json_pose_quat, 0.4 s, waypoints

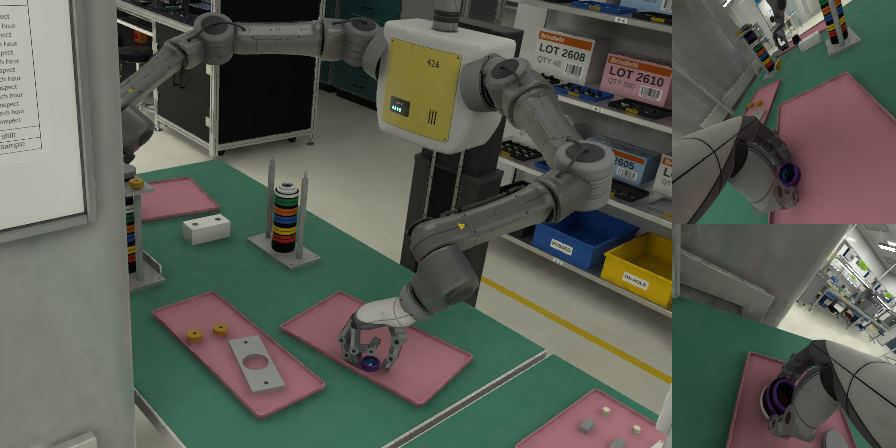R 788 -428 29, 0 0 -100, 81 -59 0, 47, tips 13 19 134, 26 82 135, 7 83 135, -11 43 68. L 680 391 22, 0 0 -100, -46 89 0, 39, tips 14 -23 134, 26 -79 135, 7 -79 135, -11 -44 71. Base. Camera 1483 1000 755, -67 -61 -43, -70 71 9
{"right": {"position": [0.788, -0.428, 0.029], "rotation": [0.001, -0.892, -0.452, -0.002], "gripper": 0.047, "thumb": [0.013, 0.019, 0.134], "index": [0.026, 0.082, 0.135], "middle": [0.007, 0.083, 0.135], "ring": [-0.011, 0.043, 0.068]}, "left": {"position": [0.680, 0.391, 0.022], "rotation": [0.001, 0.234, -0.972, 0.002], "gripper": 0.039, "thumb": [0.014, -0.023, 0.134], "index": [0.026, -0.079, 0.135], "middle": [0.007, -0.079, 0.135], "ring": [-0.011, -0.044, 0.071]}, "base": [0.000, 0.000, 0.000]}

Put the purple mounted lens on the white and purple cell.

{"right": {"position": [0.782, -0.417, 0.048], "rotation": [0.002, -0.885, -0.466, 0.000], "gripper": 0.032, "thumb": [0.014, 0.033, 0.132], "index": [0.025, 0.073, 0.135], "middle": [0.007, 0.074, 0.133], "ring": [-0.011, 0.044, 0.063]}, "left": {"gripper": 0.040, "index": [0.026, -0.079, 0.136], "middle": [0.007, -0.078, 0.135], "ring": [-0.011, -0.043, 0.071]}}
